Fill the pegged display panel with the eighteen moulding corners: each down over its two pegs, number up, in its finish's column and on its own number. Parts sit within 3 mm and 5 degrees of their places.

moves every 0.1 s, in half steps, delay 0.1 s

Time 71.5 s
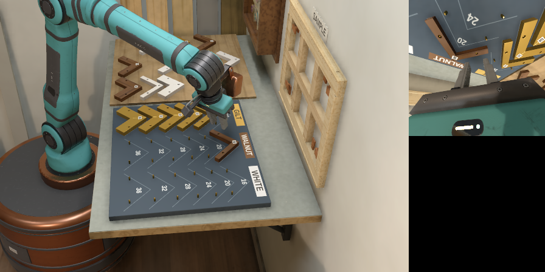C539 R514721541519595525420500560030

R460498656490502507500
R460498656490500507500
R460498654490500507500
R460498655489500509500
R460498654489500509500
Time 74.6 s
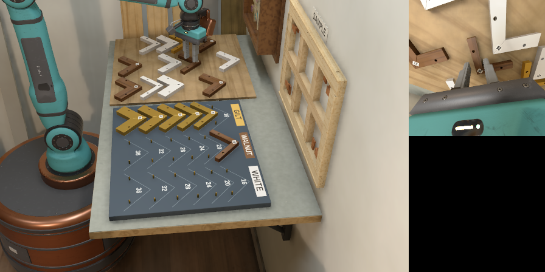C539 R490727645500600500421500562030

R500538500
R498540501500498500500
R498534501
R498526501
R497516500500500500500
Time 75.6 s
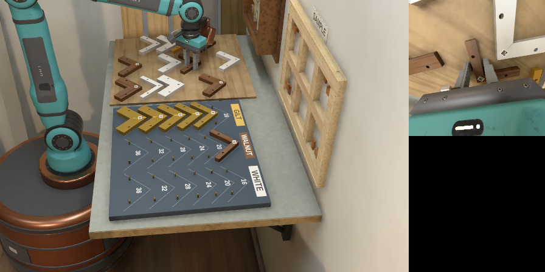C539 R490735645500600500421500561028

hold
hold
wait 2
R499482498
R499466498
R498446494
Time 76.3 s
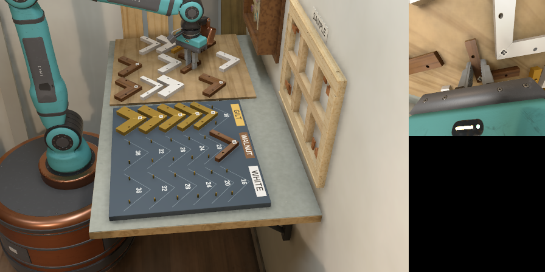C539 R490734645500600500421500561019

R499434486
R503434462
R510442434
R516458399
R519472374
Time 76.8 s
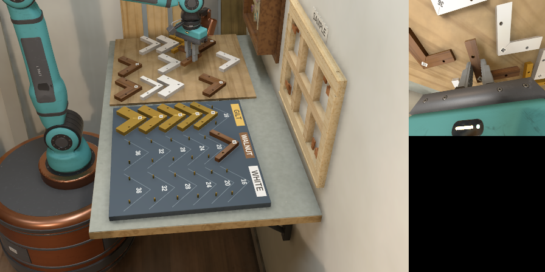C539 R491724639500600500421500561019

R521484357
R522492349
R522496346
R522496346
R522498346
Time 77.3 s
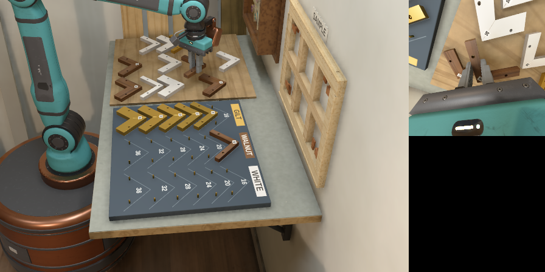C539 R495721613500600501421499561019

R524498345
R524498345
R523498343
R521498344
R521498344
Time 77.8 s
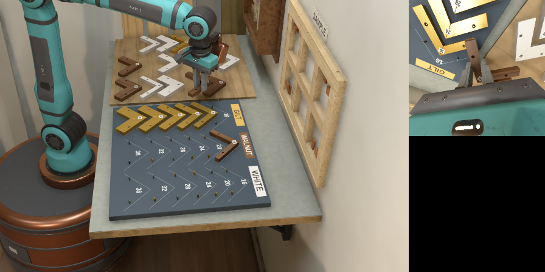C539 R500721584500600501421499561019

R522498346497498500500
R522500346
R522498346
R523498346
R523500349
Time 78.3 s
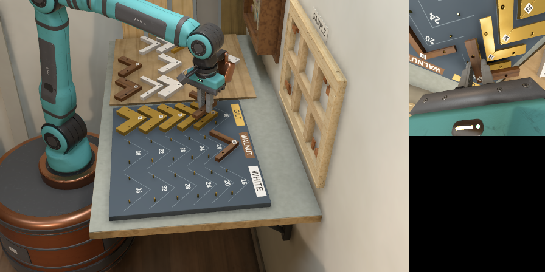C539 R505721555500600500420500561019

R521506353
R520516364
R518526381
R513530405
R509530430
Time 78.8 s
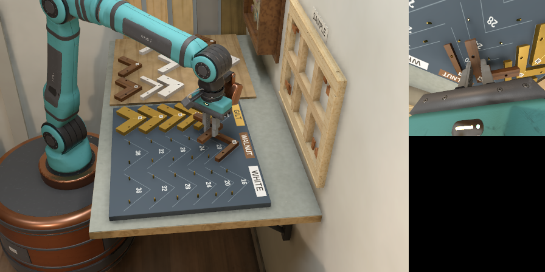C539 R509724529500600500420500561019

R505524454
R502514473
R500508487
hold
hold
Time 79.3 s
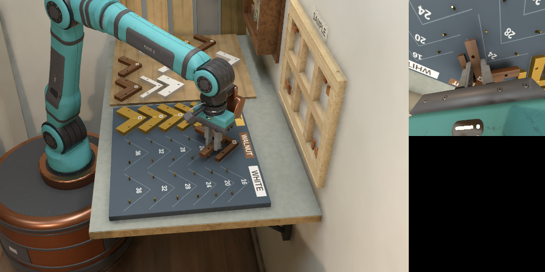C539 R510728521500600500420500561019

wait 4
R497494502
hold
hold
R497498502
R497504502
R497510502
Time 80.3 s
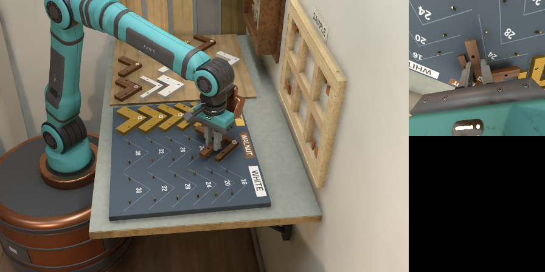C539 R510728521500600500420500561019

R497512502
R498514501
R498514501
R497514500
R497512500
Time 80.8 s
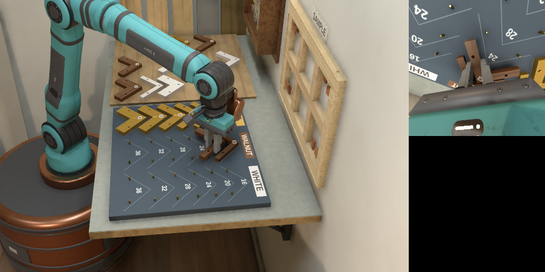C539 R510731521500600500420500561019

R497510502
R498506501
hold
R498500501
hold
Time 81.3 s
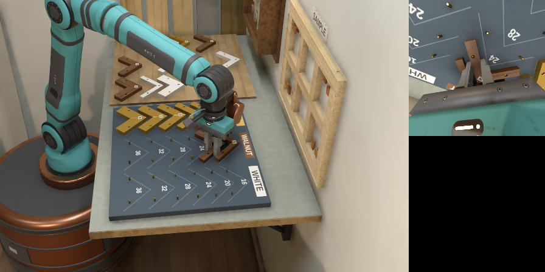C539 R510733521500600500420500560019

hold
R498498501500500500510
R498498501500500500504
hold
hold
R497492502
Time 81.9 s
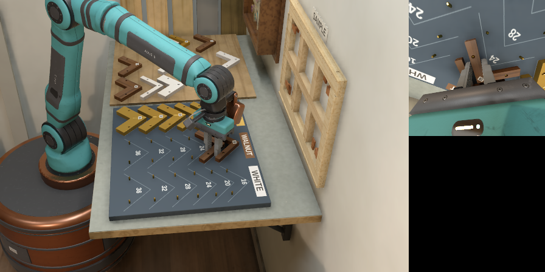C539 R510733521500600500420500561023

R497478502
R497460502
R498448507
R496442518500500500511
R495448544
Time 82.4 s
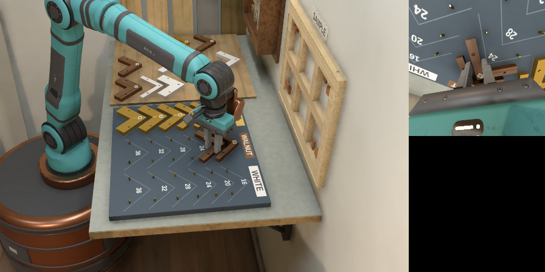C539 R510729521500600500420500561023

R496454574
R494468608
R492478634
R491486650
R491492657
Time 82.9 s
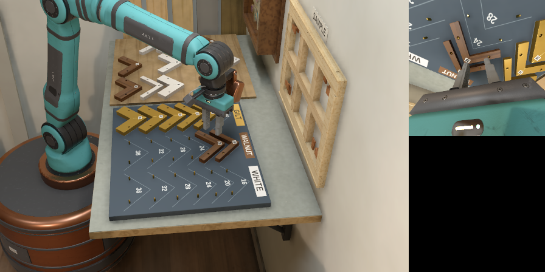C539 R509722534500600500420500560034

R491496660
R491496660
R489498661
R489498661502502499500
R489498661
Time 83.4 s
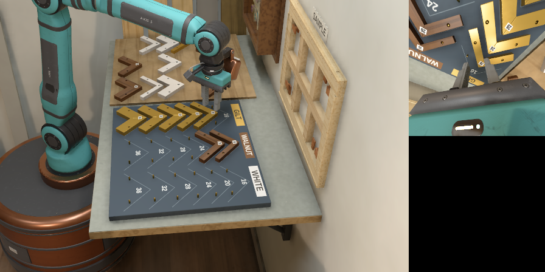C539 R508721564500600499420500561034

R491496660
R490496661
R491498661
R491498661
R491498661
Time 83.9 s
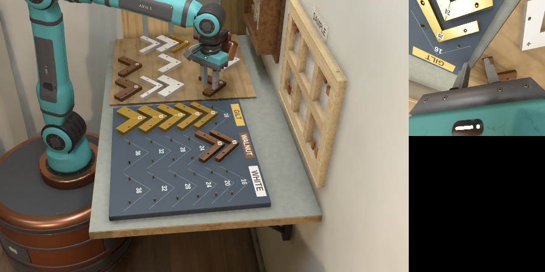C539 R507721594500600499421500561034

R491498661
R491496661
R491496661
R493498660
R492498660
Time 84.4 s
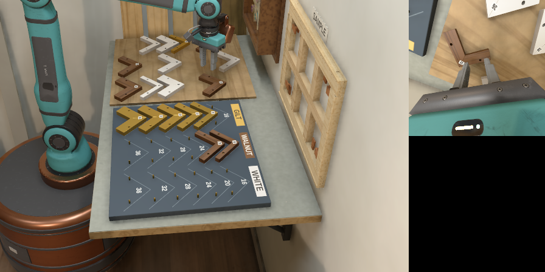C539 R506721624500600499421501561034

R492498660
R492498663
R493498660
R493502660501502502500
R493504655
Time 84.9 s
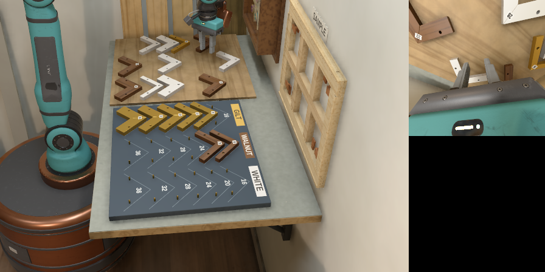C539 R504721654500600499421501561034

R494512642
R493520625
R495526598502500499500
R497526574
R496518547
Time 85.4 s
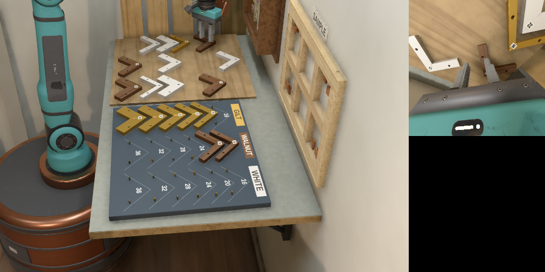C539 R503724680500600499421500562034

R498512527
hold
hold
hold
hold
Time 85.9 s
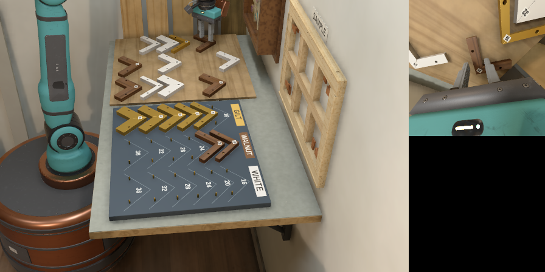C539 R503727686500600500421500562034

hold
hold
R498498497
hold
R499498496
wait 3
R497500500
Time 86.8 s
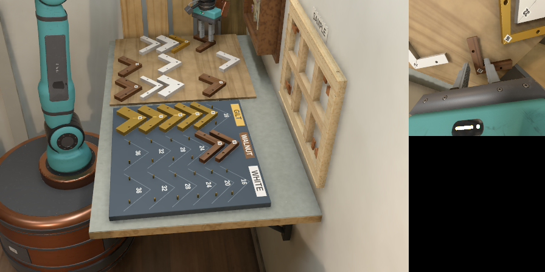C539 R503727685500600500421500562034

R498512501
R498526501
R498536501
R499540498
R499534498
R499526498
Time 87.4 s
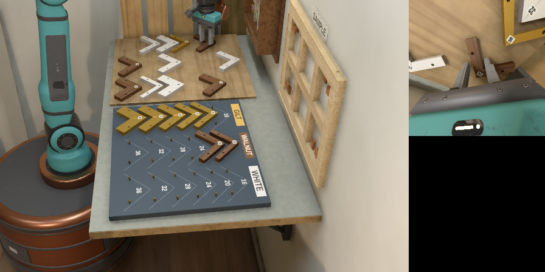C539 R503731686500600500421500562034

hold
R497508500
hold
hold
R499498498
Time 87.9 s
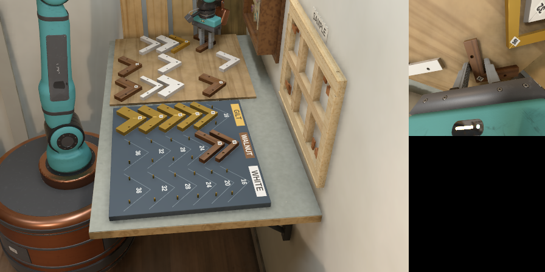C539 R503735686500600500421500562034

R499498498500500500466
hold
hold
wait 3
R499482498
R499464498
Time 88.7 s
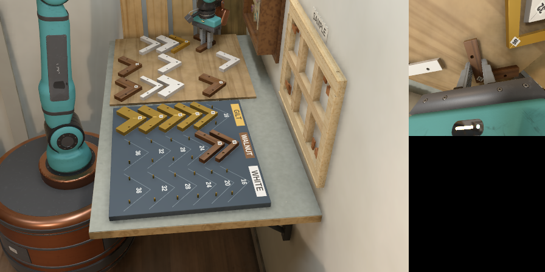C539 R503735686500600500421500562023

R498444494
R498434484
R497434457
R496442430
R496458394
